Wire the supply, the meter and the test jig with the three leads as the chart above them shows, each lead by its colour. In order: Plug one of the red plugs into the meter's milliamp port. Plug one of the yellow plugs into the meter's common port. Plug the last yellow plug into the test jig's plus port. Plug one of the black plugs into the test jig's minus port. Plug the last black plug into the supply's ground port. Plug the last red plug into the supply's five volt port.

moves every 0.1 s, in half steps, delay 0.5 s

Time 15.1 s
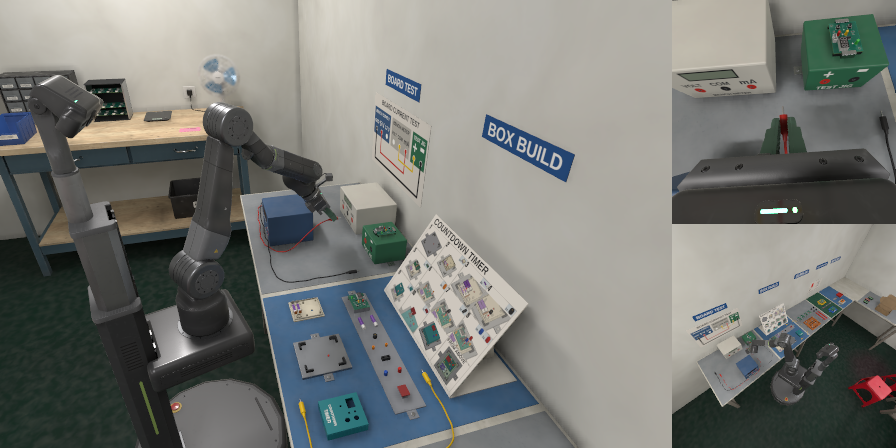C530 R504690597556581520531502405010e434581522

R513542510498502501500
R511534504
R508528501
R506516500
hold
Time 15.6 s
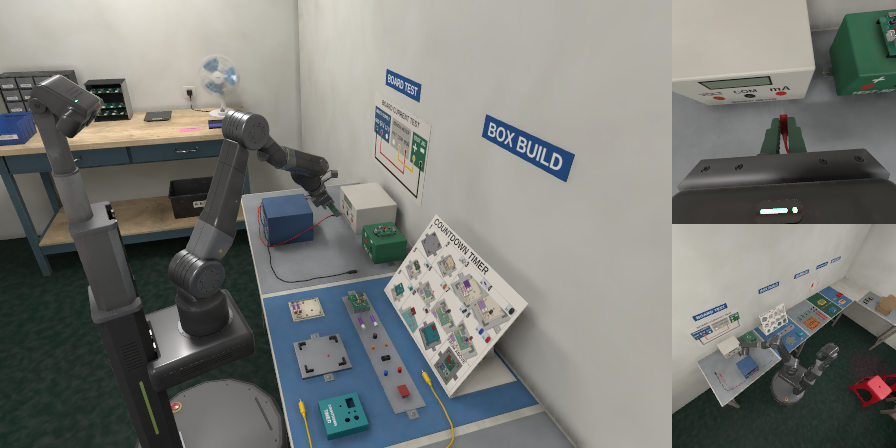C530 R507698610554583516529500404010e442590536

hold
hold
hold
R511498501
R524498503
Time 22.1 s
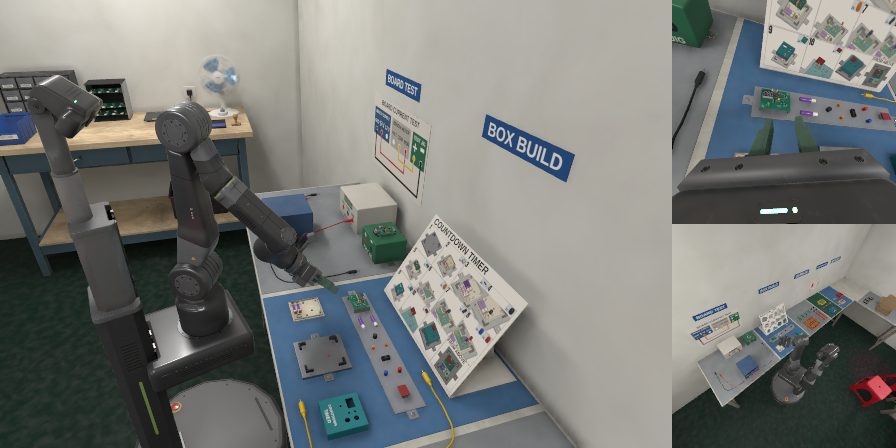C530 R504694483577563504533464413030e415573488

R490502396493468501500
R488502397493460504500
R487504398491452508500
R484506401489446512500
R483506404489442518500
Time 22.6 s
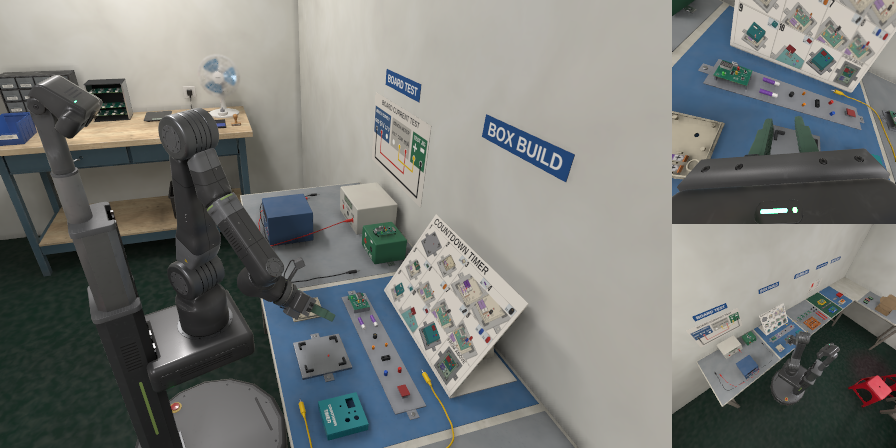C530 R501694454578560516548458423030e422575477

R482506408488440523500
R481506411489440528500
R481506416489442533500
R481506419489446536500
R483510431490454538500
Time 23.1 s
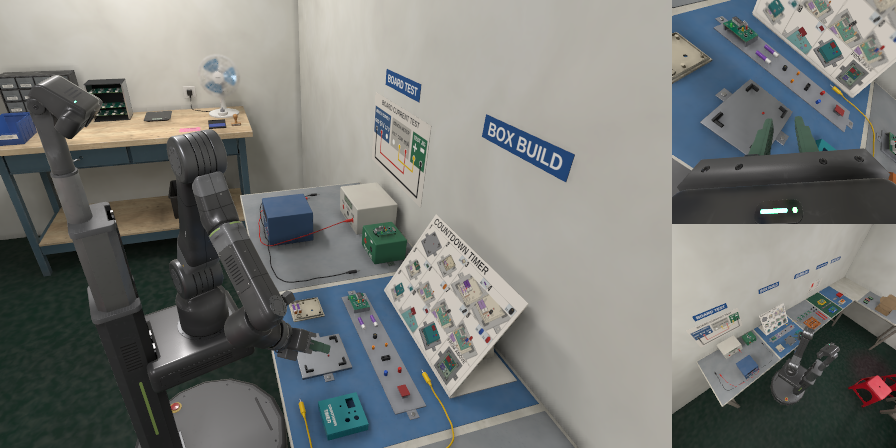C530 R496696427556570544582460459030e432581456

R486518446494464536500
R490524469499474530500
R495530491501486517500
R498524504502494509500
R500512506
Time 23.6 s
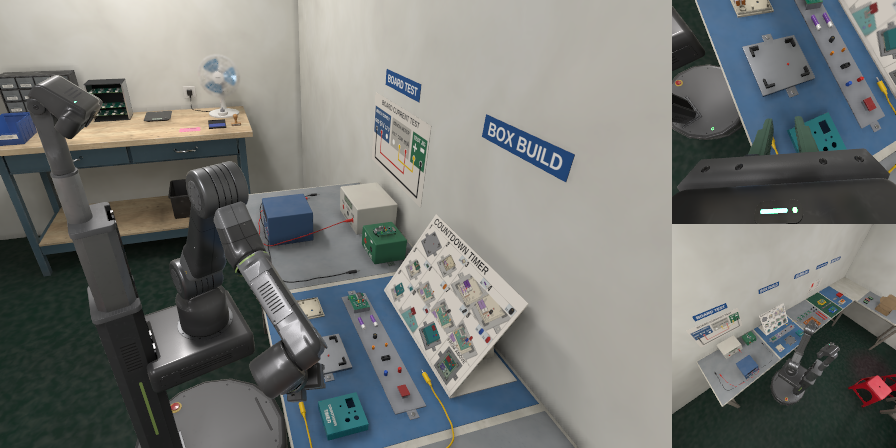C530 R489698405507584554599488506030e446594441

hold
hold
hold
hold
hold
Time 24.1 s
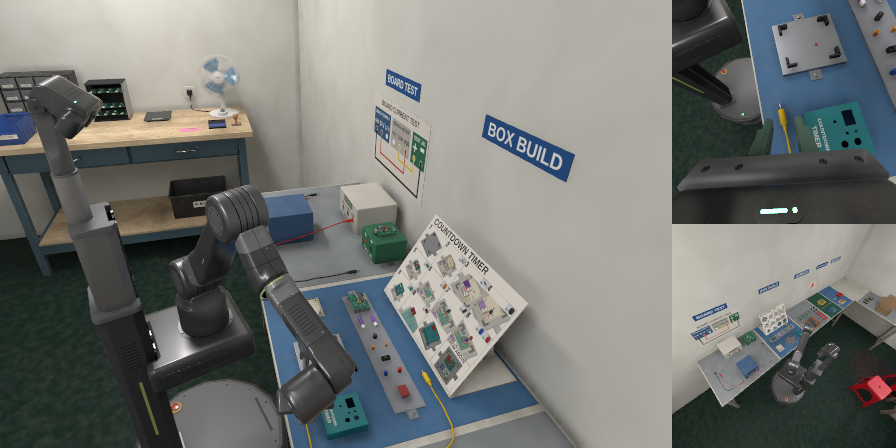C530 R488704402491583555599500515030e454601436

hold
R501500504
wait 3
R497510508
R493522514500498500500
R493532516
R493538516500498500500
R495534515
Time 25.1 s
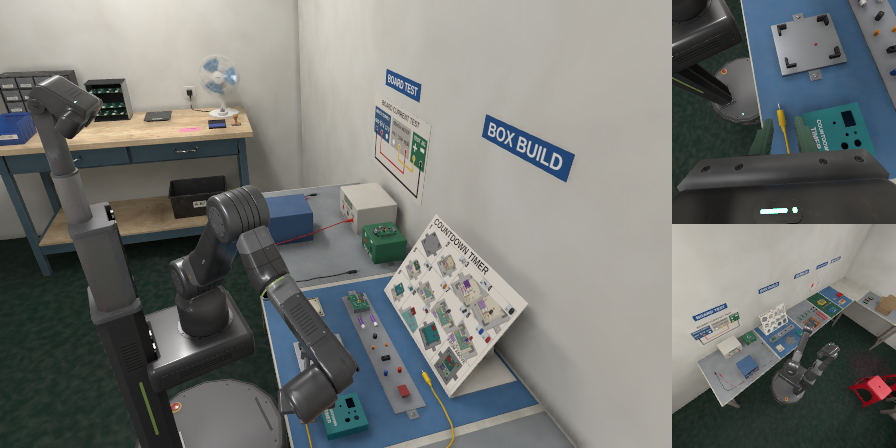C530 R488704403492583555599500515030e454601436

R496524511
hold
hold
hold
R498500501500500500470
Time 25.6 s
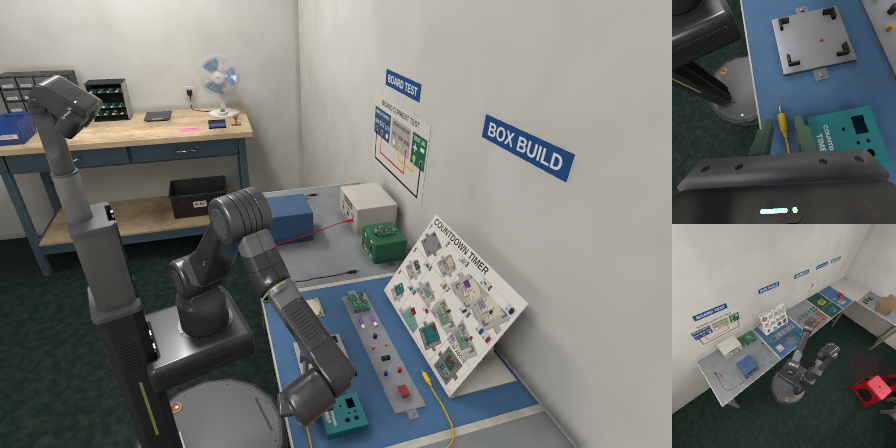C530 R487711406491583556599500516030e456603435

hold
hold
hold
hold
hold
hold
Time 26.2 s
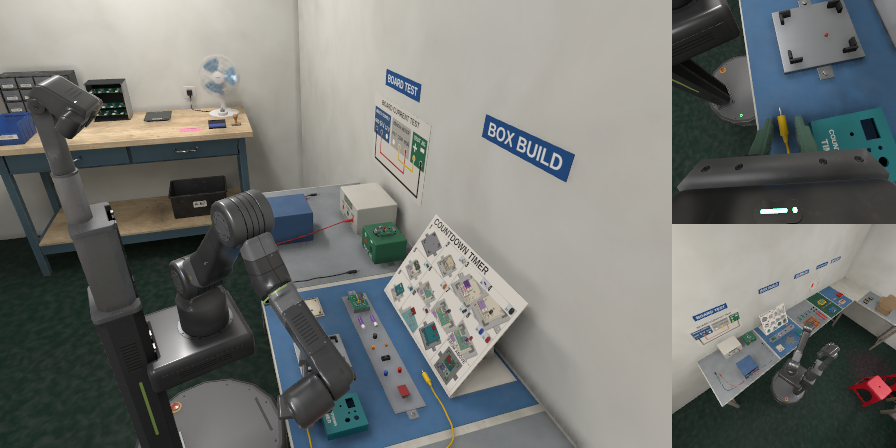C530 R486714407491583556599500516030e456603435

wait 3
R500492503
R498484501499502498500
R498472501499504498500
R499460498500508500500
R502448496504512502500
R506438492507516502500
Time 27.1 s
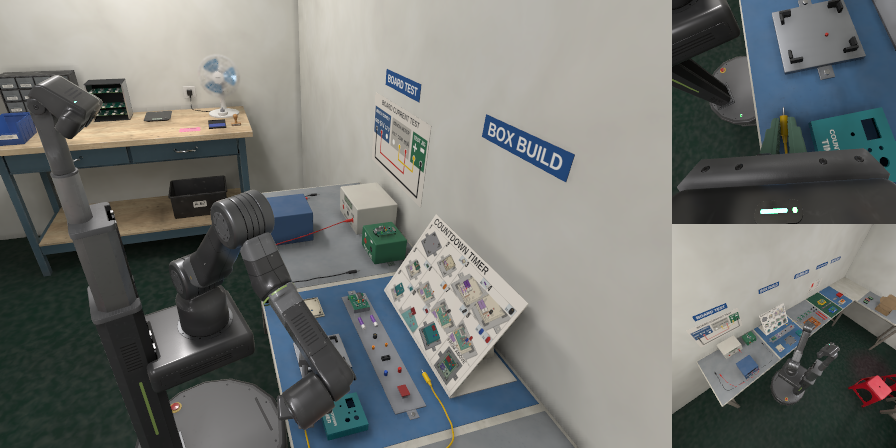C530 R486713407491583556599500516011e456603435

R515426487510522499500
R523418481513530500500
R533412471518536500500
R544406468521540497500
R552402466523546493500
